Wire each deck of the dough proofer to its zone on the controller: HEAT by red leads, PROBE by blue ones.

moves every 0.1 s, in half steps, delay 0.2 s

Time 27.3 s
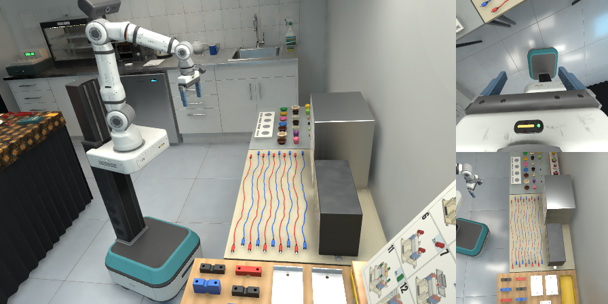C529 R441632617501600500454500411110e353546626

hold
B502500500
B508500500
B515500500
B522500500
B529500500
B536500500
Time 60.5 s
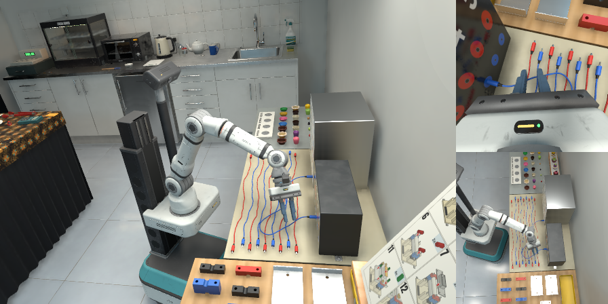C529 R533711484508580441401500487020e451640569

R511528434502530500500
R510524450502524500500
R505516470500514500500
R503510486
R500504496498502500500
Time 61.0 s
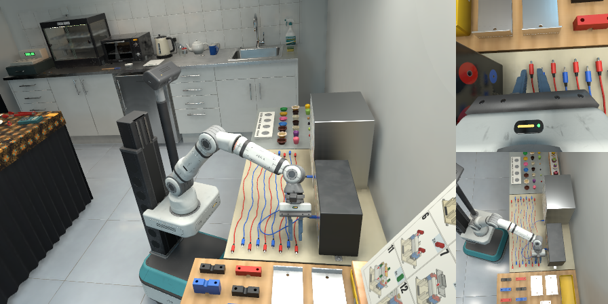C529 R535717467492582443401500514020e465653555

hold
hold
hold
R500504498
R500508494
R498516492500502500500
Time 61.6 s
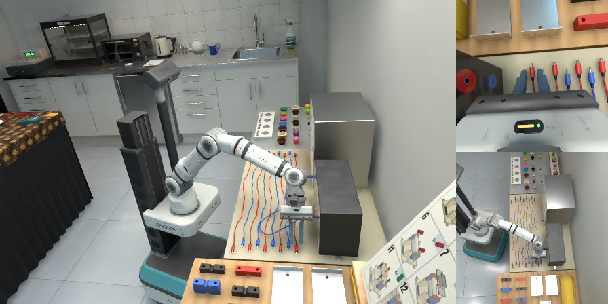C529 R535718466491582443401500516020e467655554

R498520492
R500522496
R500520498
R500514500
R498510500
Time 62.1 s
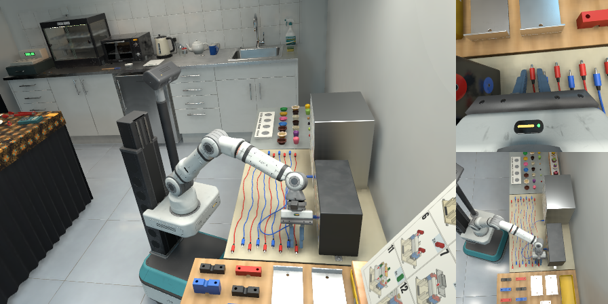C529 R535723465490582443401500517020e468657552

hold
hold
R500504500502500500479
hold
hold
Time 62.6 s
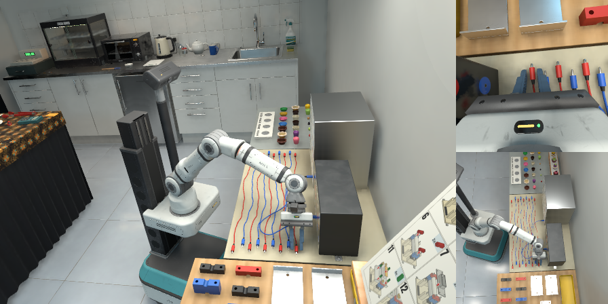C529 R535725464491581443401500517021e468657552

hold
hold
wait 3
R496496500
R496488502
R498470504500496500500
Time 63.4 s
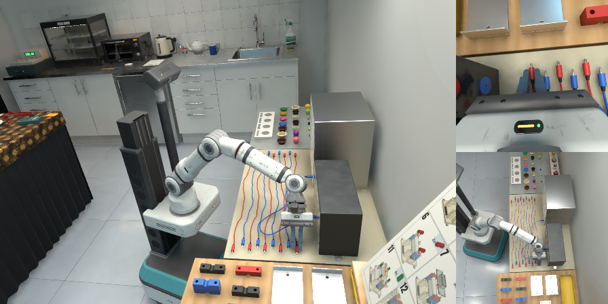C529 R535725464491582443401500516010e468657552

R496458506500490500500
R492450510500480500500
R487450514500472500500
R485450519500466500500
R485452519500464500500
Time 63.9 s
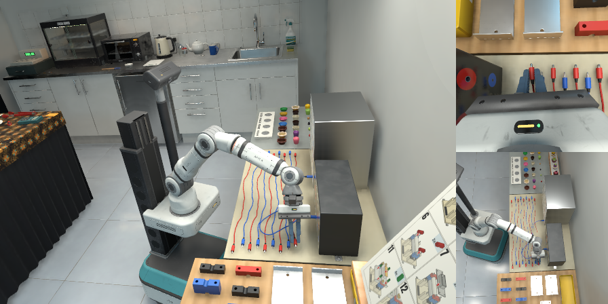C529 R534716466496582442400500506010e464653554

R485452519500462500500
R489452522502462500500
R495454522502462500500
R501460522500462500500
R507472524500462500500
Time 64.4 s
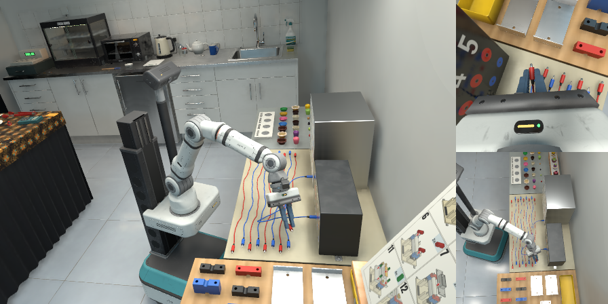C529 R531703472516582445404500472010e451642562

R513482527500462500500
R517494529502462500500
R517498529502462498500
R517500531500462498500
R517500531500462500500
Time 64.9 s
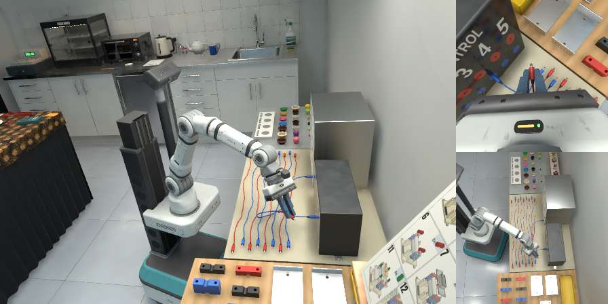C529 R534697478534582454419500441010e444638566

R517500531500460500500
R517504531500460500500
R517504531500462500500
R517504533500462500500
R517504531502462500500
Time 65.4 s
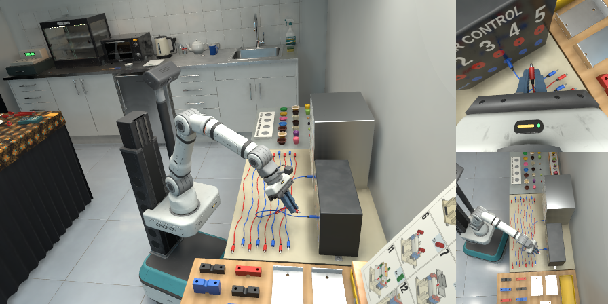C529 R538698487548582468445500417010e442636567

R517504531500462500500
R519504527500464500500
R519504525500470500500
R521504515500478500500
R522504509500486500500
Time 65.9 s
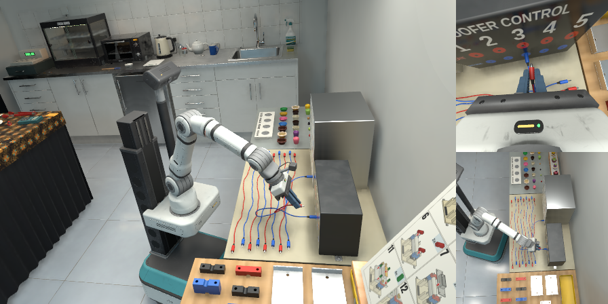C529 R543699494556582485475500403010e442637565

R518502503
R512500500
hold
hold
hold
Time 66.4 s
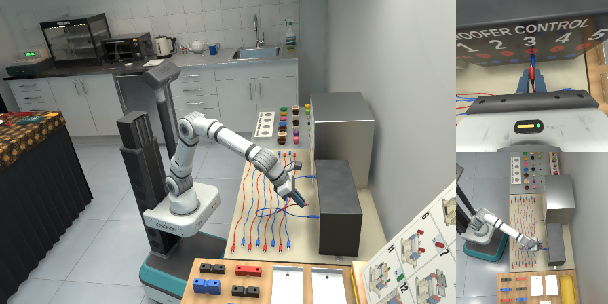C529 R547700496557582490483500401010e445639563

R506500498
R512500496
R520500495500498500500
R524498493500498500500
R524498493
R520498495
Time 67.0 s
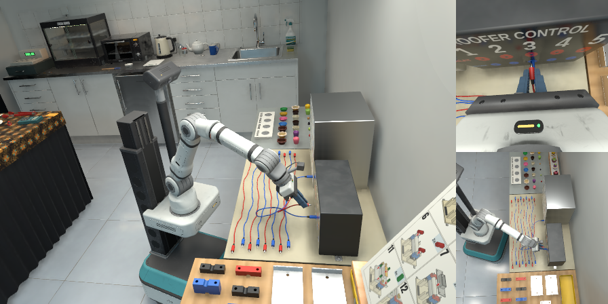C529 R550700495556582490484500401010e447640562

R516498497
R516500497
R518502497
R520502497
R522502497
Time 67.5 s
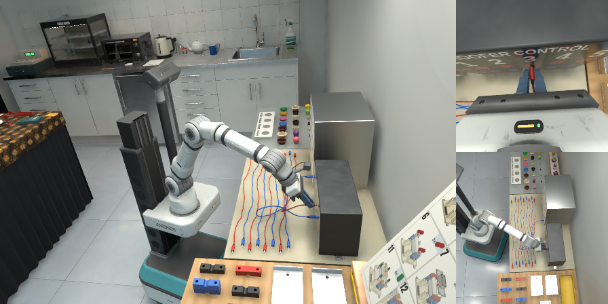C529 R555700494556582491484500401010e452643559

R524502497
hold
hold
hold
R506500498
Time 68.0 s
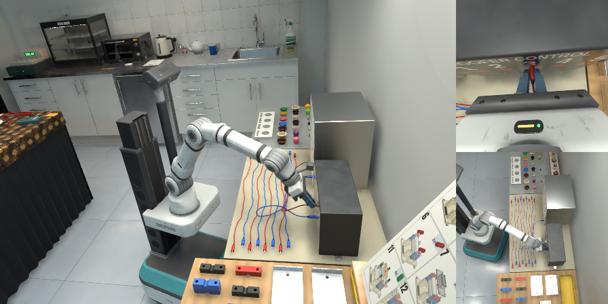C529 R556700494555583491484500401010e453644559

R498500500
R496498502
hold
hold
R496498500500500502510
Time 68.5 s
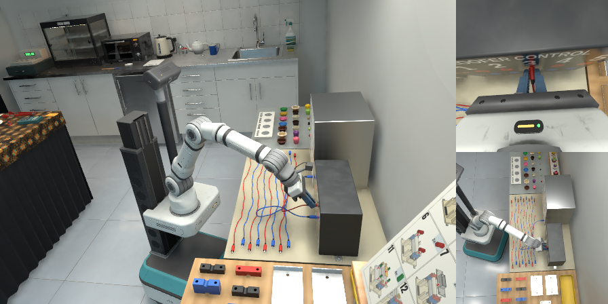C529 R556700494557582491484500401010e452643559

hold
hold
hold
hold
hold
hold
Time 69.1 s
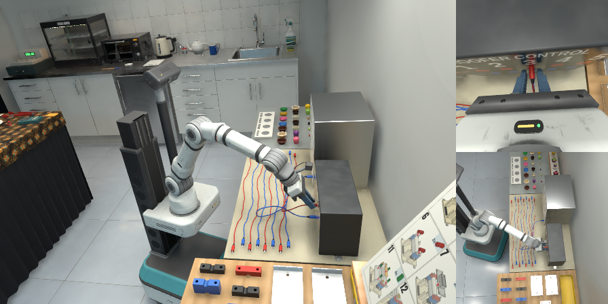C529 R556700494556582491484499401020e452643559

hold
R494494502
R486488503
R478476511500498498500
R471472523500494500500
R472474545500486500500
R479482567500478500500
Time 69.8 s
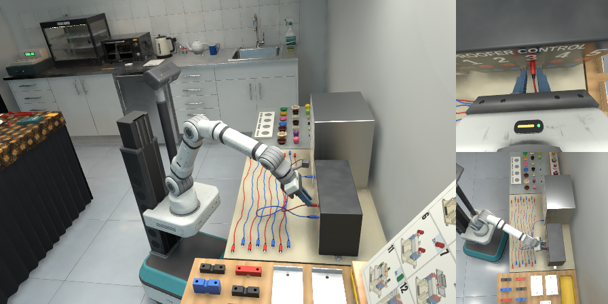C529 R552696495557582491485500401020e450642561

R490496590500472500500
R498508604500466500500
R504518610502464500500
R503520612502464500500
R503522612502464500500
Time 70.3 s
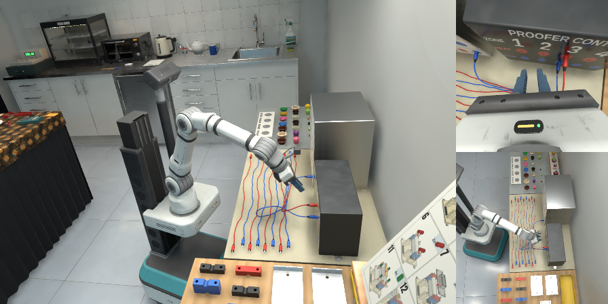C529 R549695517557582504509499400020e442636569

R501522612500462500500
R502522610500462500500
R502522610500464500500
R504522608502464500500
R502520610502464500500
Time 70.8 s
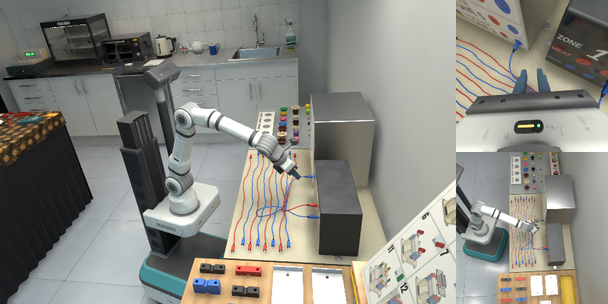C529 R550701547552582523541499409020e440633577

R502522610500462502500
R502520610500462500500
R502522608502464500500
R502522608502464500500
R504522608502464500500
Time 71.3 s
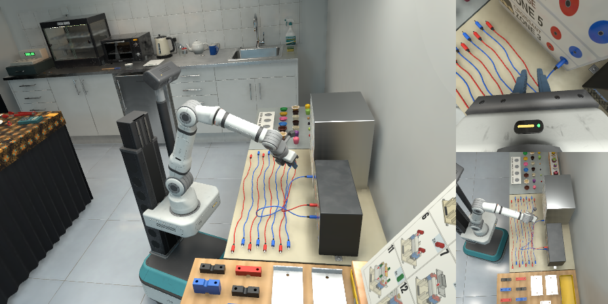C529 R551707576541582539569499428020e442633583

R508522606500464500500
R514520605500464500500
R522520603502464500500
R532522597502466500500
R536522592500468500500
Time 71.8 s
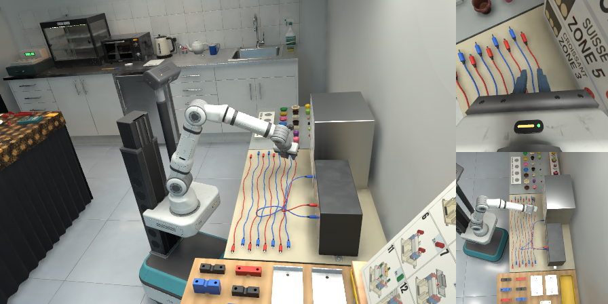C529 R553713604526582550589500454020e449635588

R533520575500472500500
R526516557502478500500
R517512535502488500500
R509508518500494500500
hold
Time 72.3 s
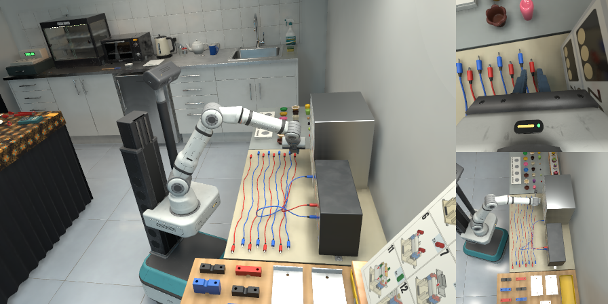C529 R561718625512582556598500478020e464643593

hold
hold
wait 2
R500504504
R500510510
R499518514500498500500
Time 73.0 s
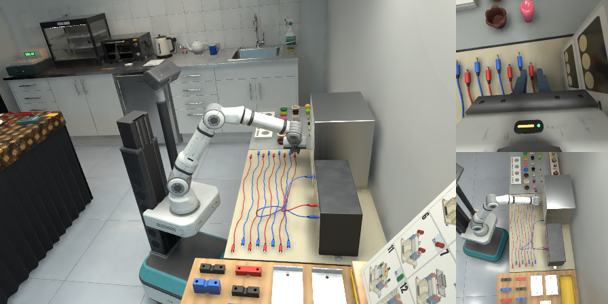C529 R562719626511582556598500480020e466644594

R500522512
R500524508
R498522502
R500516500
R500512500
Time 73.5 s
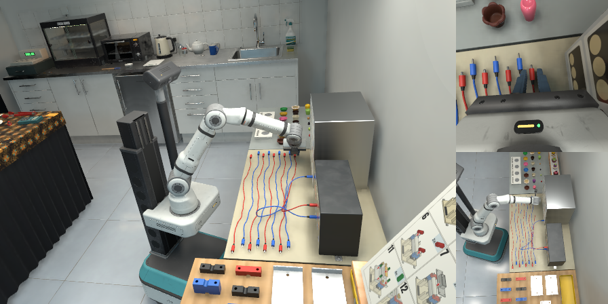C529 R562723629511582556598500480020e467645595

R500510500500500500500
hold
hold
R500510500500500502480
hold
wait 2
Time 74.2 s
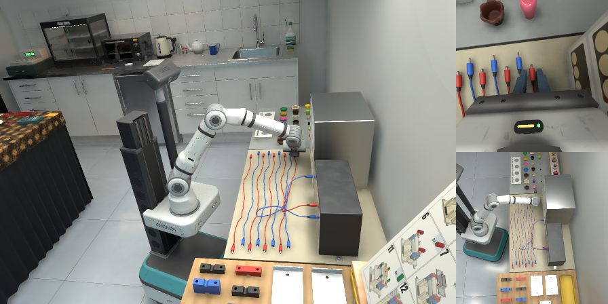C529 R562725629512582556598499481020e468645595

hold
hold
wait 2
R498504500
R498496500
R494482498500504502500
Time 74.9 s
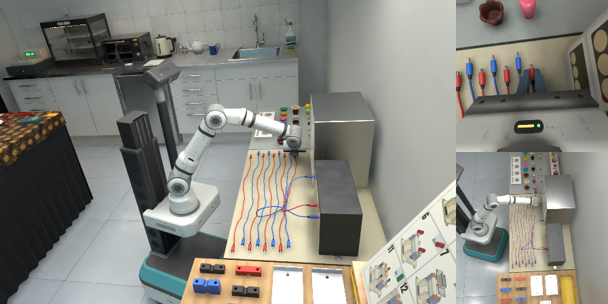C529 R562725628512582556598499480010e468645595

R490468492500510500500
R481466483500520500500
R475472477500528500500
R473480471498532500500
R475488465498534500500
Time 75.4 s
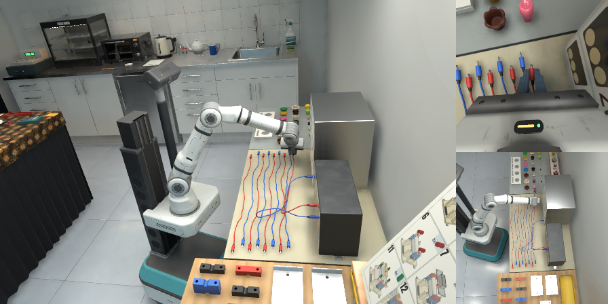C529 R559719626517582555595500470010e463642594

R484494461500536500500
R490494460500538500500
R498494458498538500500
R502494456498538500500
R506494454500538500500
